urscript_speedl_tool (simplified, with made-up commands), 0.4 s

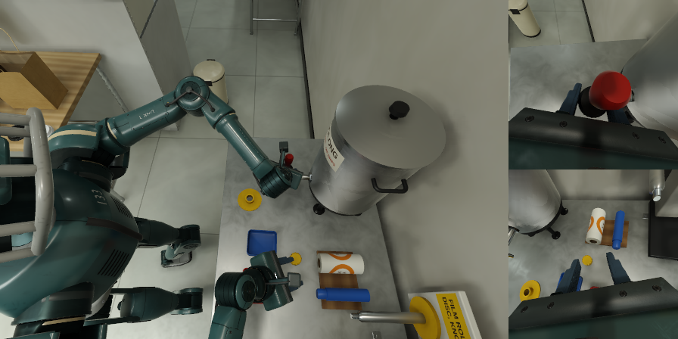R 104 651 63, 65 73 22, 32 0 -95, 48. L 115 684 382, 28 74 61, 91 -1 -41, 43. Base. Camera 839, 1 87 48, 100 -1 0

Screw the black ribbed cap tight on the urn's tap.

right: speedl(in_tool([0.000, 0.000, 0.000, 0.00, 0.00, 0.00]), a=5)
right: rq_move(144)
left: speedl(in_tool([-0.010, 0.023, -0.008, -1.39, -0.01, 1.52]), a=5)
left: rq_move(178)
set_base([0.000, 0.000, 0.000])
